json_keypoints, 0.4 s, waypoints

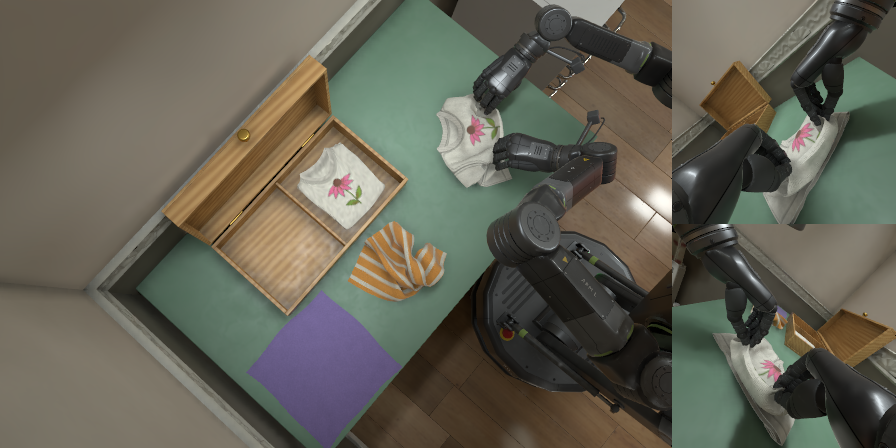R 602 -53 829, -1 34 -94, -3 94 34, 0, tips 16 44 124, 23 57 127, 6 43 124, -13 47 121, -27 49 109. L 503 5 828, 30 15 -94, -83 -44 -34, 0, tips 16 -49 122, 18 -58 126, 5 -45 122, -13 -48 122, -28 -50 109. Base. Camera 506 540 2115, 11 -11 -99, -70 -72 0
{"right": {"points": [603.4, -93.4, 941.4, 602.0, -62.1, 825.1, 601.4, -43.3, 831.9], "thumb": [15.9, 43.5, 123.6], "index": [23.1, 56.6, 127.2], "middle": [5.5, 43.3, 124.0], "ring": [-12.8, 46.8, 121.2], "little": [-27.2, 49.4, 109.5]}, "left": {"points": [466.7, -13.2, 941.0, 494.6, 1.0, 824.8, 511.3, 9.8, 831.5], "thumb": [16.1, -49.0, 122.1], "index": [17.7, -58.4, 125.9], "middle": [4.6, -45.2, 122.4], "ring": [-12.7, -47.6, 121.7], "little": [-28.0, -49.6, 109.1]}, "base": [0.0, 0.0, 0.000]}

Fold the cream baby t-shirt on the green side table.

{"right": {"points": [604.4, -92.2, 941.6, 602.8, -60.9, 825.4, 602.3, -42.1, 832.2], "thumb": [19.4, 76.2, 105.0], "index": [18.7, 30.8, 115.5], "middle": [4.9, 36.9, 120.1], "ring": [-12.8, 46.7, 121.2], "little": [-27.1, 49.4, 109.5]}, "left": {"points": [466.9, -11.9, 940.9, 494.8, 2.3, 824.6, 511.4, 11.0, 831.4], "thumb": [19.7, -76.9, 105.4], "index": [19.9, -35.7, 116.4], "middle": [4.7, -40.4, 119.2], "ring": [-12.7, -47.9, 121.7], "little": [-27.9, -49.6, 109.1]}, "base": [0.1, 0.2, 0.000]}
